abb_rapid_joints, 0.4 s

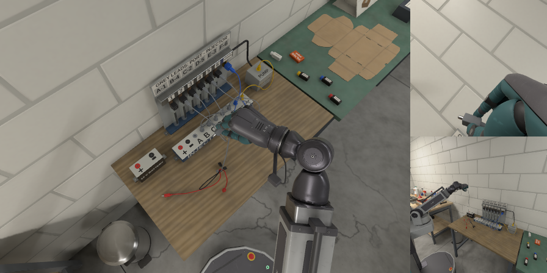R joints 36 122 19 63 -76 -51, 571 -136 1375, 55 28 -78, 69 37 62, 0, tips 16 39 122, 16 63 122, 7 32 70, -8 28 64, -17 31 56. Torso joints 696. Base. Camera 339 40 1949, 38 -20 -90, -50 -87 -2
MoveAbsJ [35.8,122.4,18.8,62.6,-76.5,-51.3], vmax, fine, tool0;
g_MoveTo 0.0;
Set_thumb [15.6,39.5,121.8];
Set_index [15.6,62.8,122.3];
Set_middle [6.8,32.3,69.8];
Set_ring [-7.7,28.3,64.3];
Set_little [-16.7,30.5,56.2];
Set_torso [695.8];
Set_base [0.0,0.0,0.0];

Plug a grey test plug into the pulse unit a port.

MoveAbsJ [35.8,120.9,11.0,62.9,-75.8,-52.7], vmax, fine, tool0;
Set_thumb [17.5,59.1,112.9];
Set_index [18.7,42.9,116.3];
Set_middle [6.7,32.2,69.5];
Set_ring [-7.8,28.4,62.8];
Set_little [-16.2,30.5,56.9];
Set_base [0.1,0.1,0.0];
